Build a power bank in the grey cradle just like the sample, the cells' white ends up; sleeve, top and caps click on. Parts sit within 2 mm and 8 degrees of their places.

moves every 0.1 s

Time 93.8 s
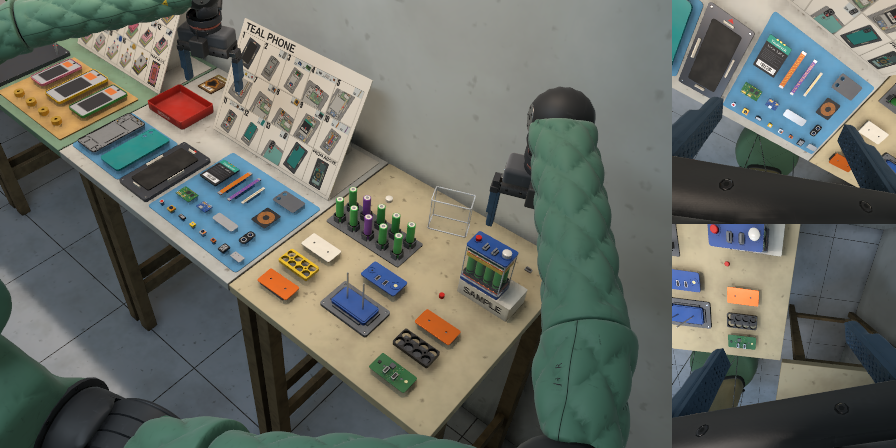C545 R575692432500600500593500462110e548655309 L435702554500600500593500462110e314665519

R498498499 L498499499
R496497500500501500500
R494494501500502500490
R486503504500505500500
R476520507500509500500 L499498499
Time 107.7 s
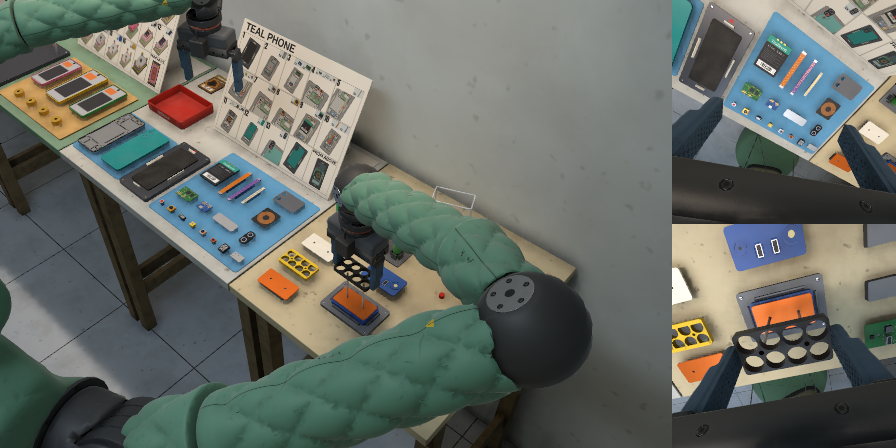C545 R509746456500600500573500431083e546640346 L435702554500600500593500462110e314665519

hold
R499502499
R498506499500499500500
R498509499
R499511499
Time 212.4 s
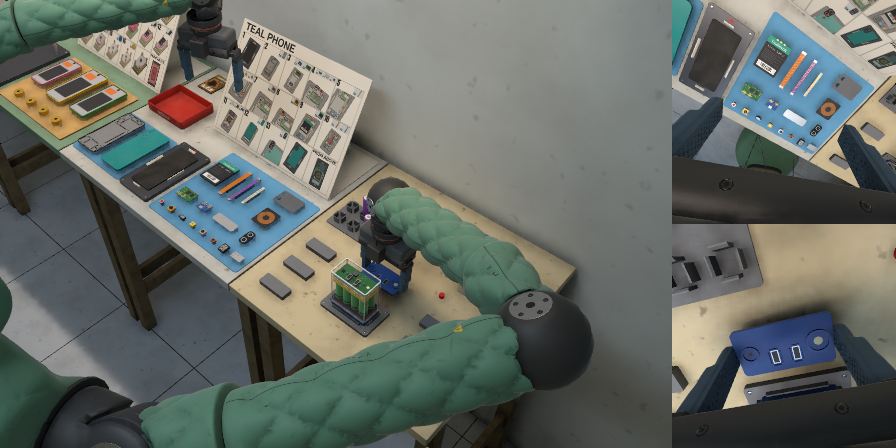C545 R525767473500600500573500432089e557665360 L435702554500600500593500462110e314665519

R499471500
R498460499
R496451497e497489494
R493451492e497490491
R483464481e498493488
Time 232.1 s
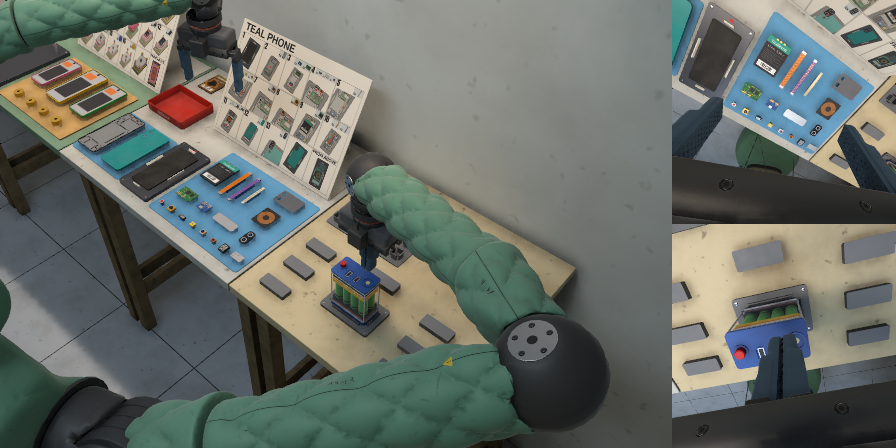C545 R513739454501600500574500433002e551648339 L435702554500600500593500462110e314665519

R480507491500502501500
R491504496
R496501499500501500500
hold
hold
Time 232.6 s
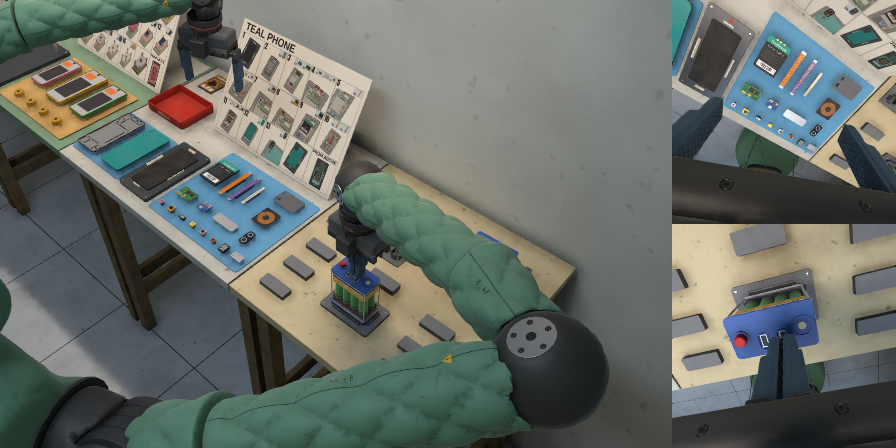C545 R509741453500600500573500431002e550647339 L435702554500600500593500462110e314665519

R499501499
R499505500
R499507500
R499506500
R499506499
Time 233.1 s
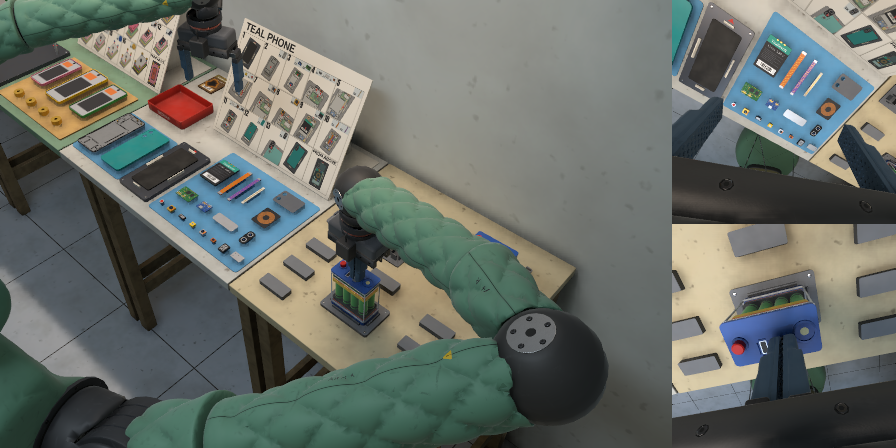C545 R509744453500600500573500431002e551648340 L435702554500600500593500462110e314665519

R498505499
R498505499
R499504499
R499501499
R498499499
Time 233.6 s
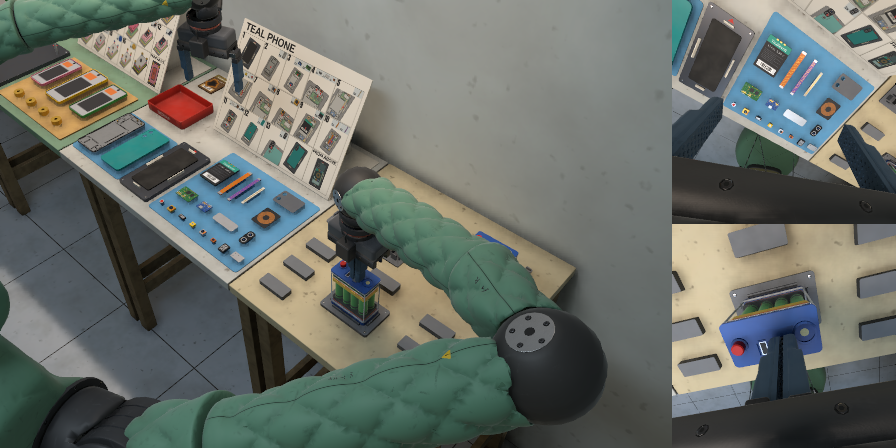C545 R509744454500600501573500431002e551648341 L435702554500600500593500462110e314665519

R498497499
R498495498
hold
hold
hold
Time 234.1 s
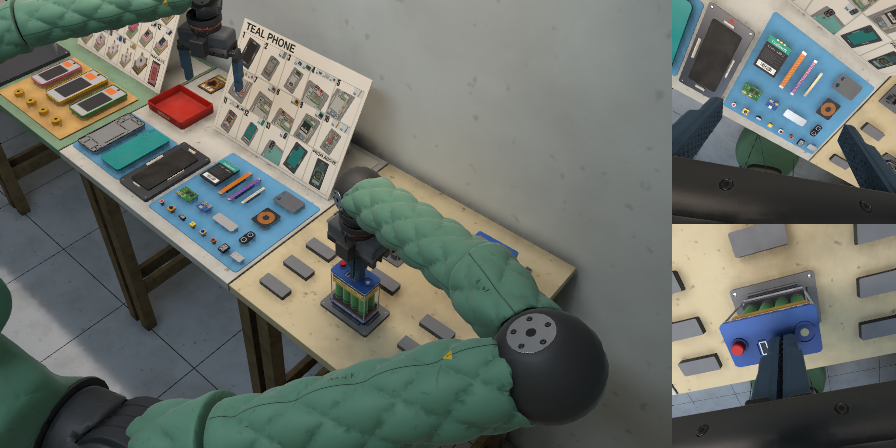C545 R509744453501600501573500431002e551648340 L435702554500600500593500462110e314665519

hold
R499498499e501503509
R499499499499500500510e502503509
R498498499499500500507e501501509
R498498499e500499509
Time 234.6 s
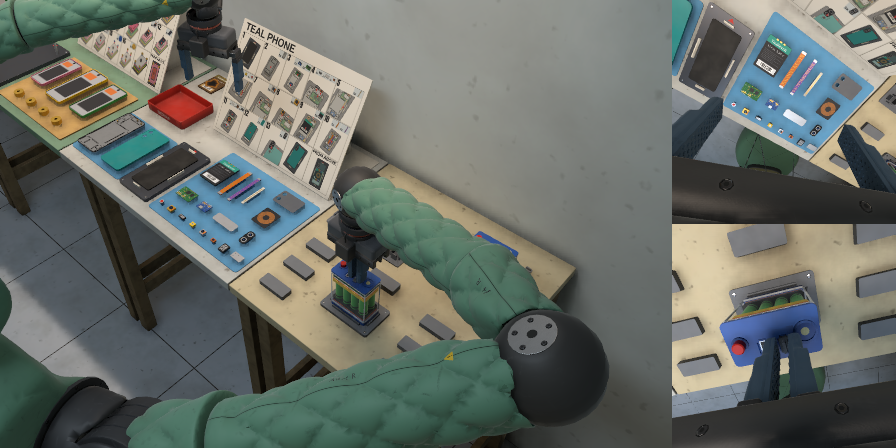C545 R509744453501600500573500431012e551648340 L435702554500600500593500462110e314665519

hold
hold
hold
hold
hold
R499490500
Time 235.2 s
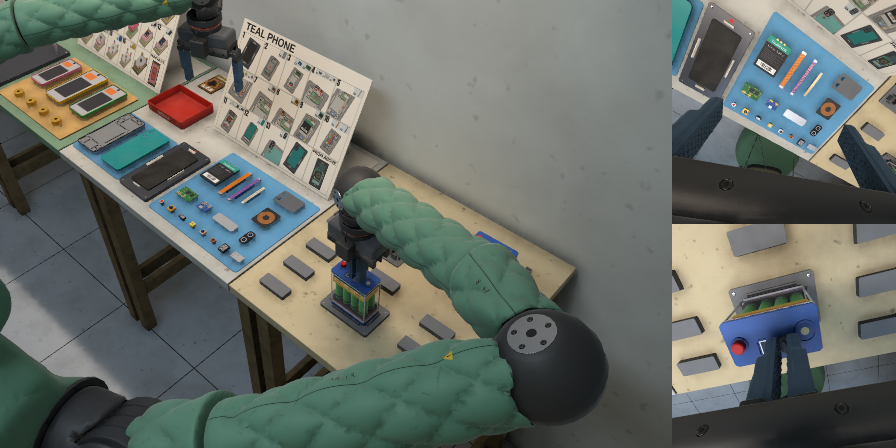C545 R509744453500600500573500431008e551648341 L435702554500600500593500462110e314665519

R502481500
R514474504
R528472508499500501521
R541479513
R549491516499500501500
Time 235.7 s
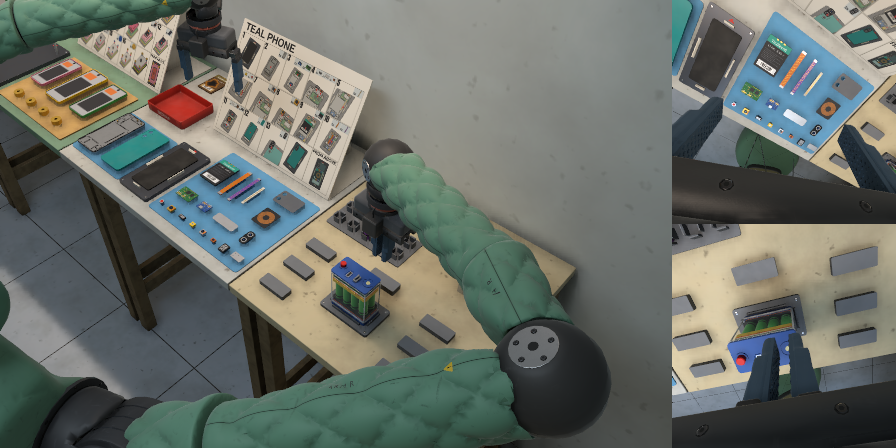C545 R524733458499600499573500431022e551648337 L435702554500600500593500462110e314665519

R553497516499500501500
R553497516499500501500
R553496516499500500500
R552495516499500500500
R552495517499500500500
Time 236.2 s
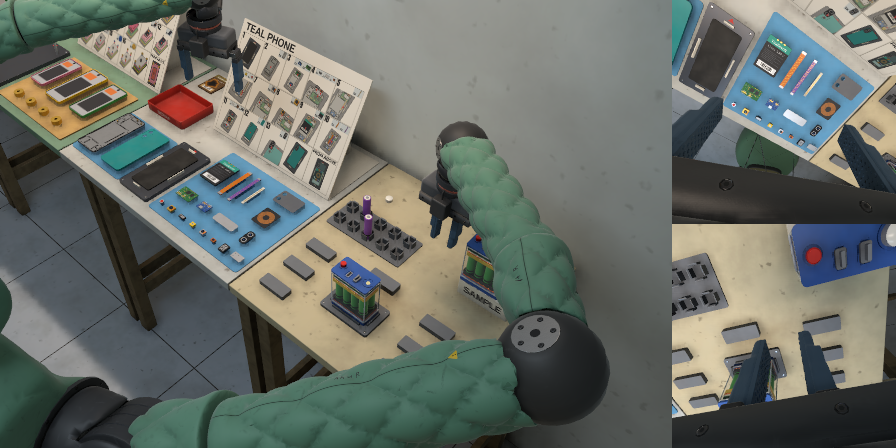C545 R553732467496600497573501431029e552651342 L435702554500600500593500462110e314665519

R552496517498500500500
R553497517
R552498516499499500500
R552502515499499501500
R551508516
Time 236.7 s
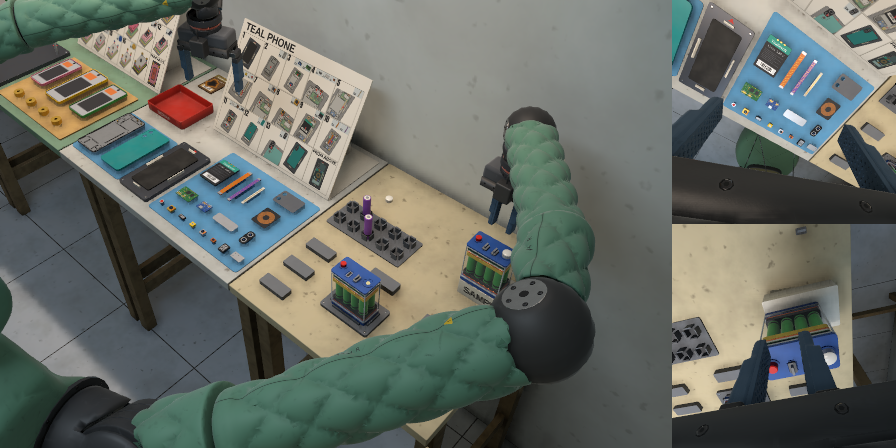C545 R583732475494600494573500432029e553653355 L435702554500600500593500462110e314665519

R547519515499500500500
R541529513
R534540511
R525547508500500500500
R514550504
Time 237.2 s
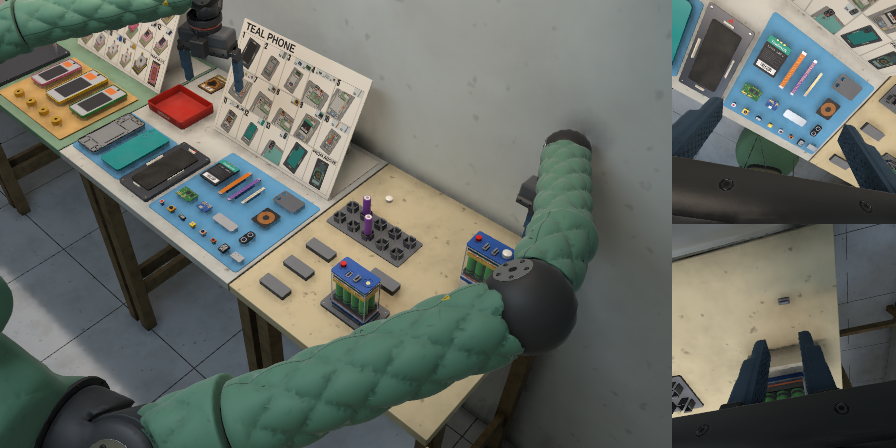C545 R602753481492599492573501432029e555663371 L435702554500600500593500462110e314665519

R506549502
R501536500
R499523499
R498509499
hold
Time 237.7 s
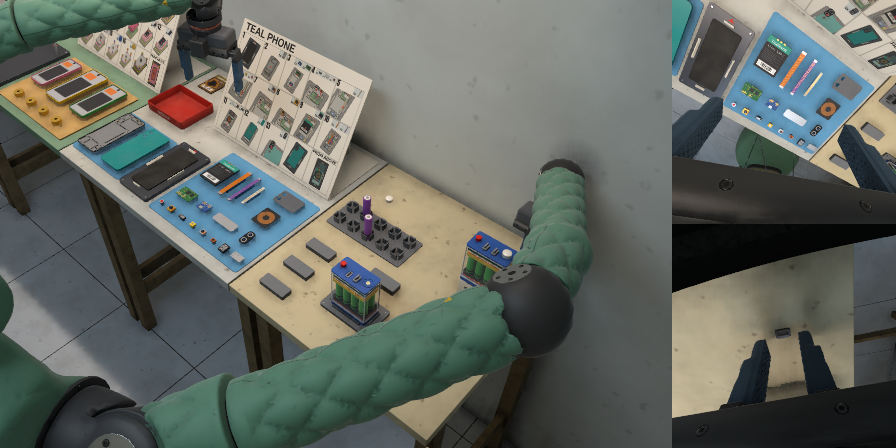C545 R603768482493599492573500432029e557670375 L435702554500600500593500462110e313665519

hold
hold
R499501500500502500500
R499504500500503500500
R499506499500503499500
R499506499500503499500
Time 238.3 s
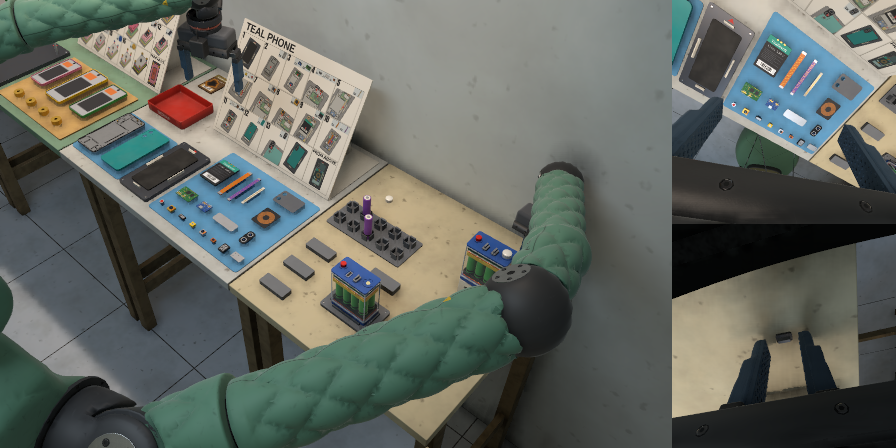C545 R603770482493599493571500430029e557671376 L435702554500600500593500462110e313665519

R499504499
hold
hold
R499498499500500500480
hold
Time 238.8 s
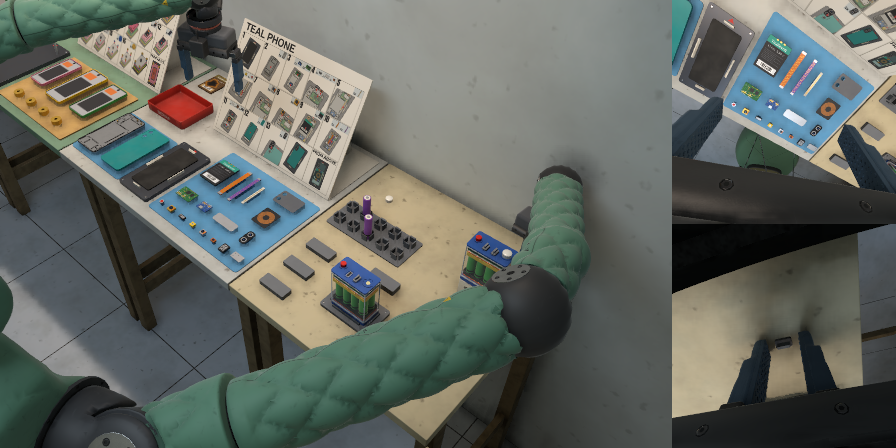C545 R603772482493599493570500429028e557671376 L435702554500600500593500462110e313665519

hold
hold
hold
hold
R498489500
R498479499
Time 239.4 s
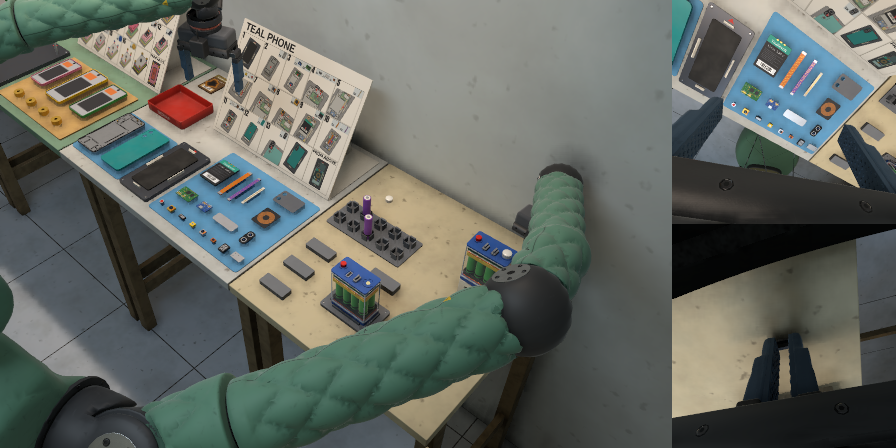C545 R603769482493599493570500429011e557671376 L435702554500600500593500462110e313665519

R498464499
R498452498
R494444498500498500500
R490444497500496500500
R484445495500493500500
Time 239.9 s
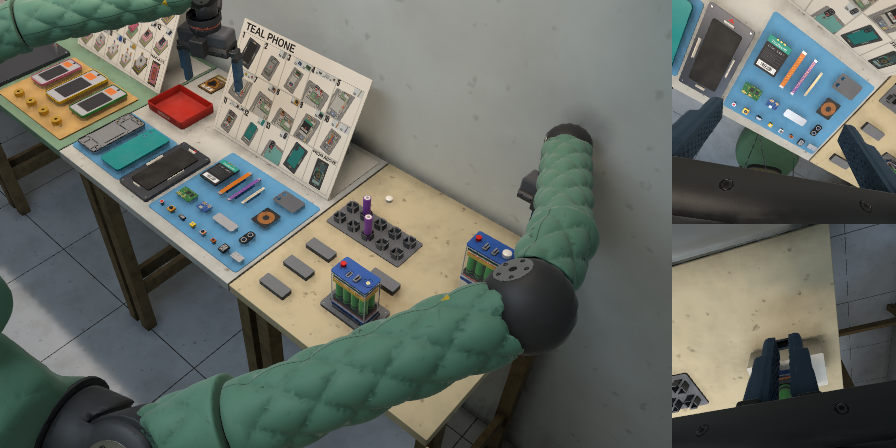C545 R600744481493600493573500432011e555662370 L435702554500600500593500462110e313665519

R478448493500490500500
R469457491501485500500
R462470489501482500500
R459484488501481500500
R458495488500481500500
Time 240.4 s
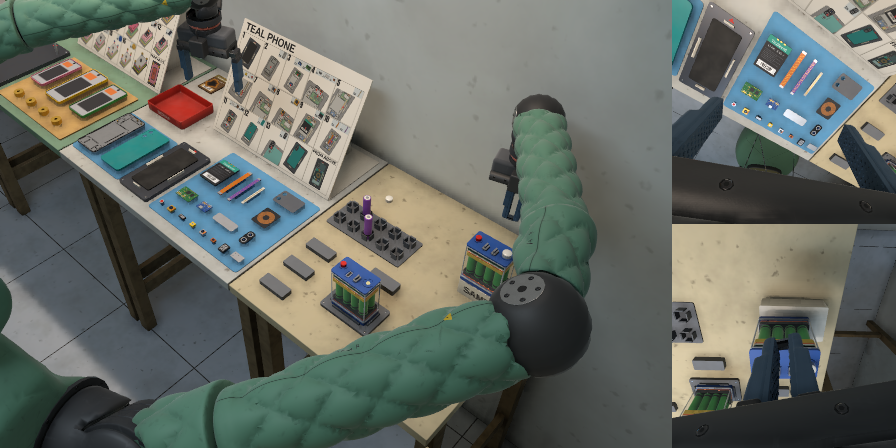C545 R582728476496600493590501457011e553654358 L435702554500600500593500462110e314665519

R458502488500481500500
R459504489500481500500
R457505488500480500500
R458504488500480500500
R458504488500481500500
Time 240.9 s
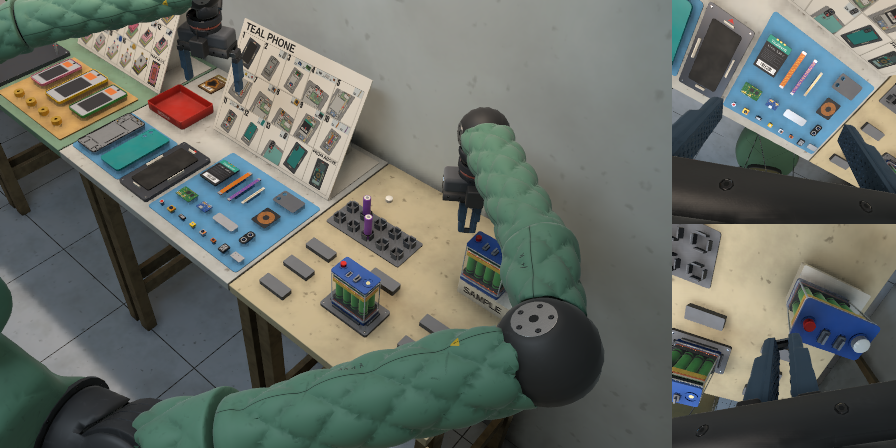C545 R560731471500600493600500492011e554655349 L435702554500600500593500462110e314665519

R458505488500481500500
R458505488500481500500
R458505488500481500500
R457505488500480500500e501503504
R458504488499480500500e501503506
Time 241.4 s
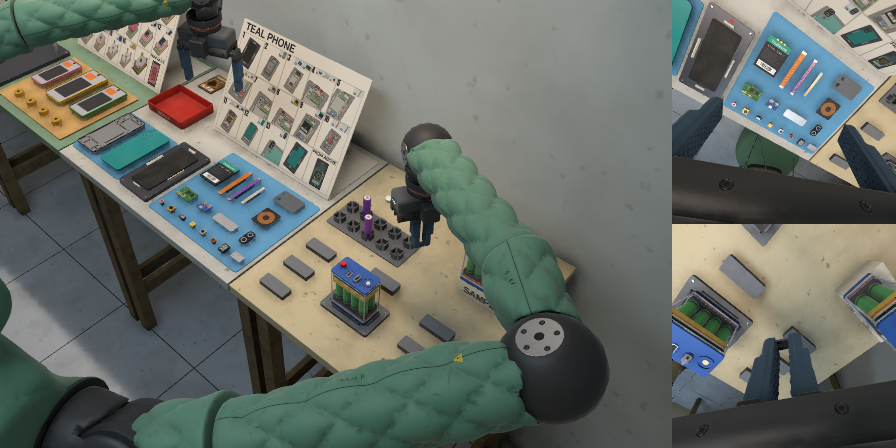C545 R537734465503600493596499529011e555656345 L435702554500600500593500462110e314665519

R458504488499480500500
R458505488499481500500
R458504488499481500500
R459504489499481500500
R459504489499481500500
